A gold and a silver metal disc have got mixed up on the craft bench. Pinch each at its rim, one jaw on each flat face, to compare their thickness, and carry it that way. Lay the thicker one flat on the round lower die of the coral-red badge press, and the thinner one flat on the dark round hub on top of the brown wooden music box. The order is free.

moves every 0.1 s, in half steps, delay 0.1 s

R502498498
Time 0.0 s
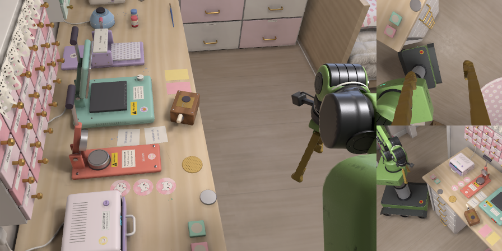C548 R576686386501600500562499578096e577582248

R504504498
R504518498e508510530
R502534500e508528530
R502546500e508538531
R502550500e508536531
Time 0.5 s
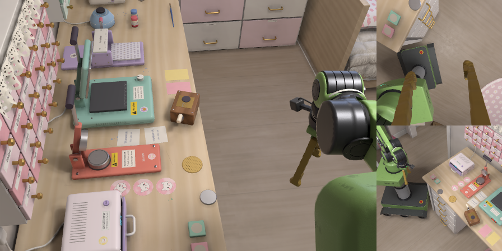C548 R576693386501600500562499578096e577588248

R504548498e508534531
R504536498e508534528
R504520498e508530524
hold
hold
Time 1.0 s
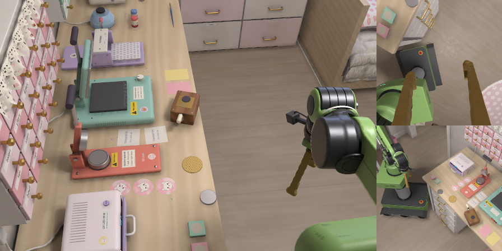C548 R576701386501600500562499578096e577598248

R502498500
hold
R502500500500500500460
R490512505498504504460
R469530512497512508460
R447550522493520511460
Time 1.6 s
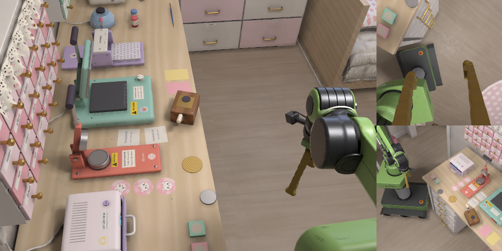C548 R575702387500600500563500577093e577597249

R434560525491524513460
R428566529491524517460
R426566527491526517460
R424568531491528517460
R424568531491526517460
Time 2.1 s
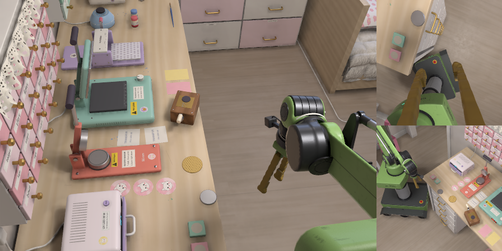C548 R557718393489599494577513562050e578593269

R426568529493526519460
R424568529493526519500
R424566531491526519500
R424566531491526517500
R426566531491528517500
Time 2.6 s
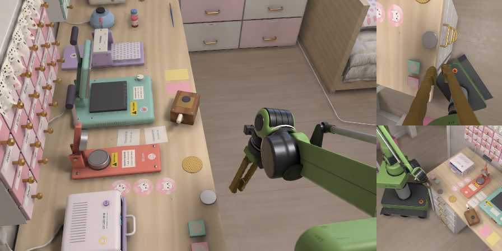C548 R537737401473596491587528541005e575594295

R430562529491526517500
R442554526493522515500
R455540519495516510500
R473522510497510508500
R490508505
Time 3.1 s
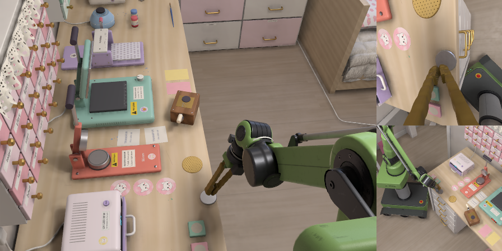C548 R519753408460591491589541519000e569599319

hold
hold
R502498500
hold
hold
R504496500
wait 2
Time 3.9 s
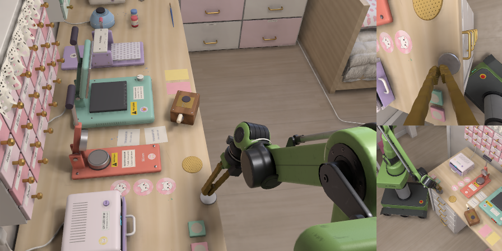C548 R518753409458590491589543518000e569599319

hold
R500510498
R498524498
R496530500
R498526500
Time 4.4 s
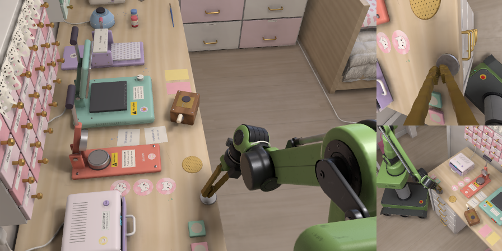C548 R517757409458590491589543518000e568600323

R500518500
R506510502
R520508503
R534506504
R532506502
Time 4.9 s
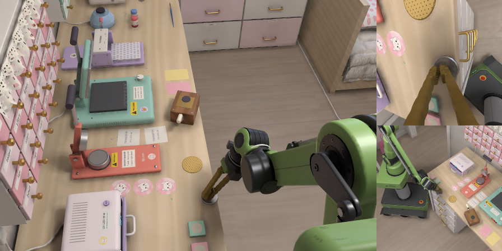C548 R520759409458590491588543518000e568601325

R520504501500500500540
R518484503500500504500
R522464502499500510500
R530460502495500520500
R536470505494500530500
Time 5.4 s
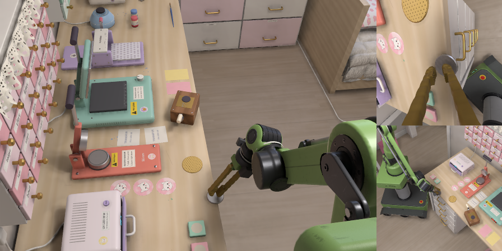C548 R526754410451586490585550517022e572600323

R536484505493500537500
R532490504493500539500
R528500504493500539500
R524504504493500539500
R518510505493498537500
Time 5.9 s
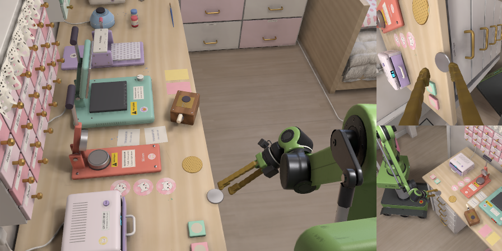C548 R533753411424564486563577513040e581607339

R512514503493498537500
R506518502491498537500
R502518502492498535500
R502512500496498522500
hold
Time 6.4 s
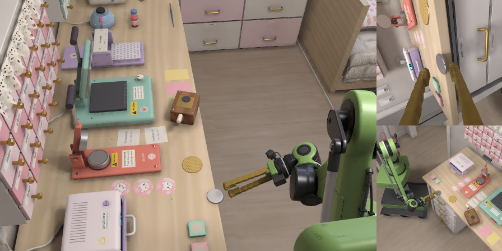C548 R535757412409538482537592508040e588621360

hold
hold
R484506495
R469512492498500500500
R463514493
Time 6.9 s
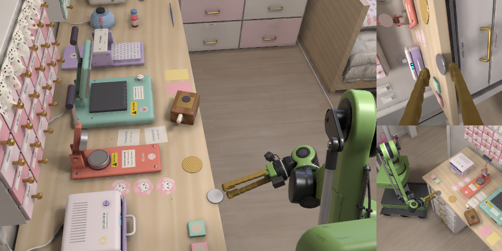C548 R532758411409538482537593508040e588622360

R472510494
R482498495
R496484498
R502484500
hold
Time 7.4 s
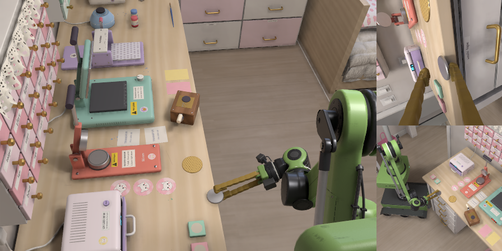C548 R527758410409538481537593507040e584622361

hold
R502498498500500500460
hold
hold
hold
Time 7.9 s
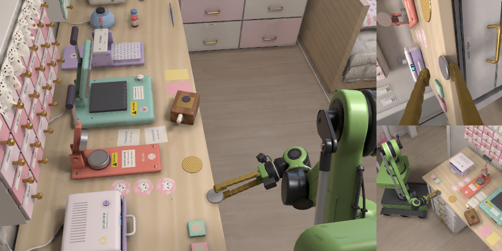C548 R527758410409538481537593507035e584621361

hold
hold
hold
hold
hold
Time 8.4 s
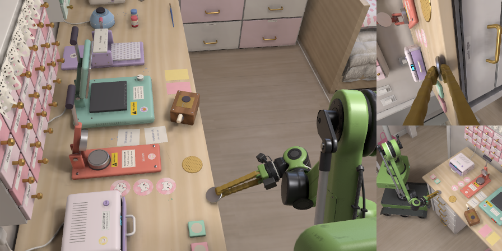C548 R527758410409538481537593507004e584621361

hold
R498496500
R476478504
R450460508
R423458519
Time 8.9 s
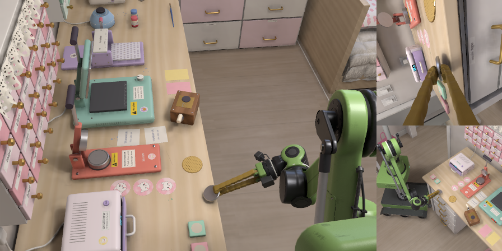C548 R522754411410538481538592507004e581619357

R410464534
R403470541
R399470541
R399474541
R399478543
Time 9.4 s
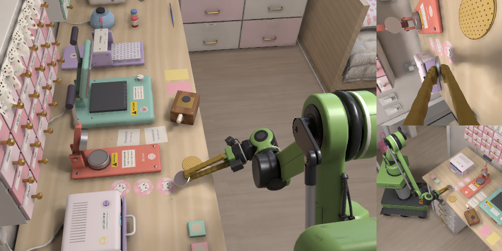C548 R499747420410538480538592508004e571617354

R399480543
R399482543
R397484543
R397484543
R399484541
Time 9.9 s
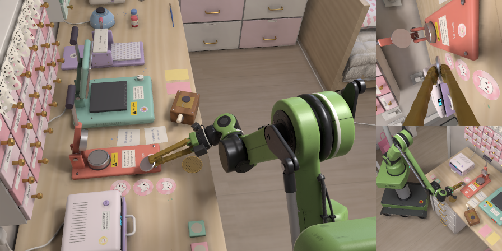C548 R468742433410538480538592508004e556620356

R399484543
R399484543
R407484541
R424486531500504502500
R448490524
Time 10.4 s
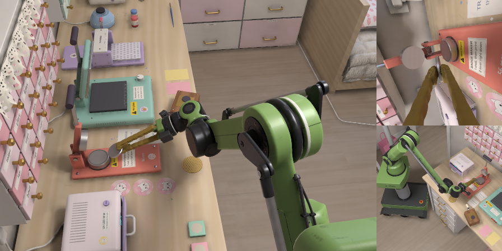C548 R443739443410538481538592507004e545625358

R473492512
hold
hold
hold
R496518500
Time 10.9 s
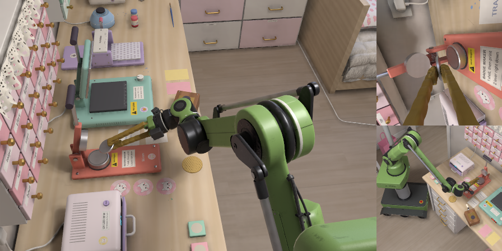C548 R440738445409538482537593507004e544626359

R490536501
R486544501500498500500
R490538501
R494526500
R498514498500500500524
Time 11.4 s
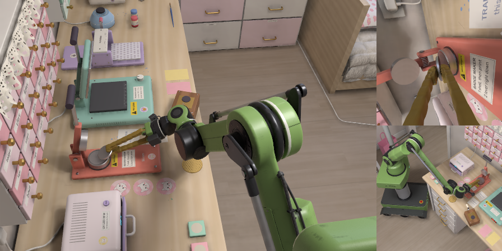C548 R437748445409537481537593507004e541631363

R500510498
R500512498
R498514498
R500512498
R510506501
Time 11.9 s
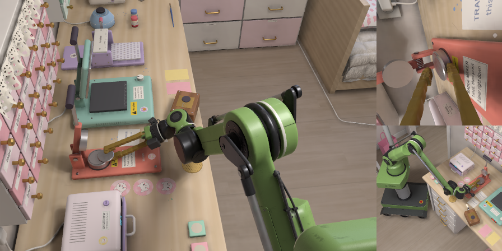C548 R436751445409537481536593507028e539634366

R520502505
R524496504
R520488505
R512480501
R502476500
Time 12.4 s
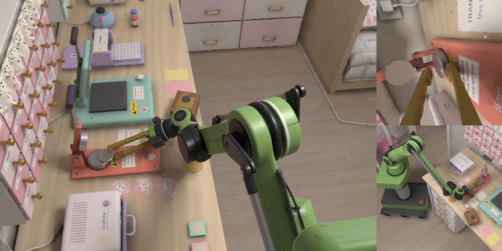C548 R440750446409537481537593507030e541632365

R490482497
R482488495
R477492494
R479492493
R482494495
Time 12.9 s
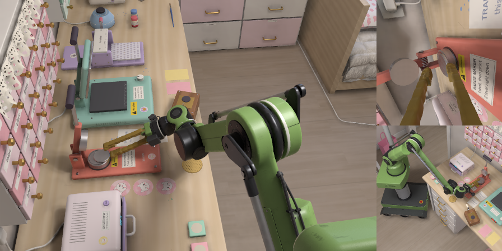C548 R435747445409538481537593507030e540631363

R484498497
R492498497
R496500498
R498500498
hold
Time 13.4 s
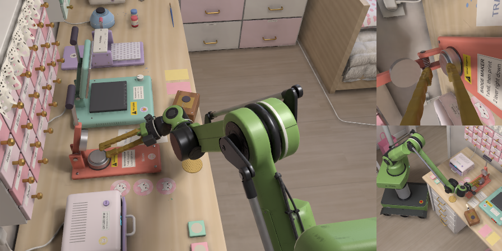C548 R433746444409538481537593507029e539631363

R504498500500500500471
R526480502
R554466504502500496500
R584478502503502484500
R602506497506504470500
R612518494505504464500
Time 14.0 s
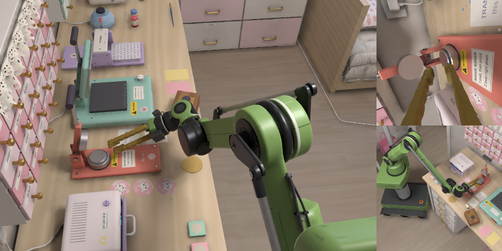C548 R446743445412545483544589508014e547623357

R614520492505504464500
R616522494505504462500
R616522494505504462500
R616522494505502462500
R616522494505502462500
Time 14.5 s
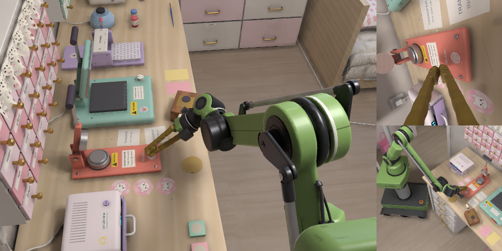C548 R476749443431572489571570510000e557614348

R614520492505504462500
R608520494505504464500
R588516496506502470500
R564510497504502478500
R536504497501500486500
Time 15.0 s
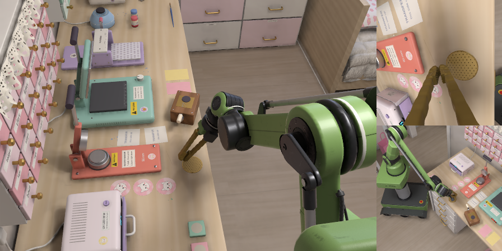C548 R502754442454589495588546511000e562609341

hold
R502500500500500498500
hold
R502500498
R500510498
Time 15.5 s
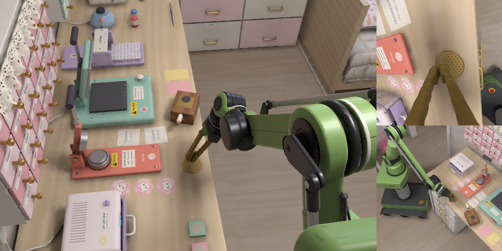C548 R505755442458590495590543511000e562609341

R500522498
R500528498
R502524498
R504516498
R508510499
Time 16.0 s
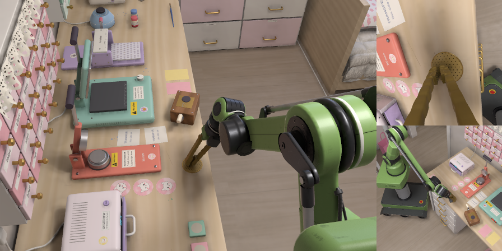C548 R505760442458590495590543511000e561611344

R526508502
R548508505
R559508506
R553508506
R536508505
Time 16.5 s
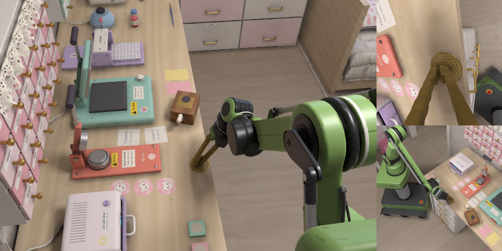C548 R514760443457590495590543511000e565611345

R522504502500500500540
R518484501500500504500
R522462500499500510500
R530456502498500522500
R538466503496500532500
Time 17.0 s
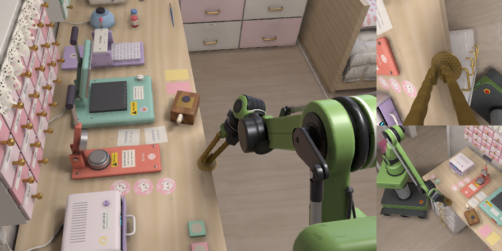C548 R520756443452588494587548510012e569610343

R540480505497500538500
R536486503497500538500
R534496504497500538500
R528502502495500538500
R522510502495500538500
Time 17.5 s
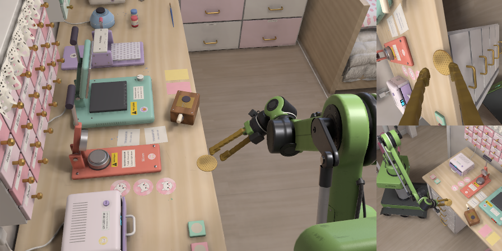C548 R529752445426567492566574508040e580616353

R518514503495500538500
R510518501497498538500
R506520500497498536500
R502514498498500522500
hold
